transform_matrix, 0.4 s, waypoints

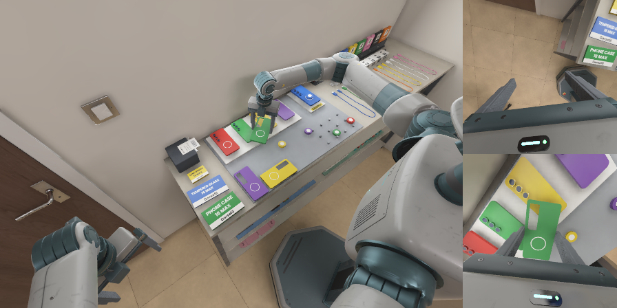R 598 -247 74, -1 0 -100, -97 -26 1, 77. L 541 482 253, 0 0 -100, 0 -100 0, 128. Base. Camera 270 375 866, 38 -43 -82, -81 -59 -6
right matrix: 0.261 -0.965 -0.006 0.598 -0.965 -0.261 -0.001 -0.247 0.000 0.007 -1.000 0.074; gripper: 0.077
left matrix: 1.000 0.000 -0.002 0.541 0.000 -1.000 -0.001 0.482 -0.002 0.001 -1.000 0.253; gripper: 0.128
base: 0.000 0.000 0.000

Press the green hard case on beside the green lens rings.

right matrix: 0.856 -0.517 0.004 0.663 -0.517 -0.856 0.000 -0.223 0.003 -0.001 -1.000 0.072; gripper: 0.067
left matrix: 1.000 0.000 -0.001 0.541 0.000 -1.000 -0.001 0.481 -0.001 0.001 -1.000 0.252
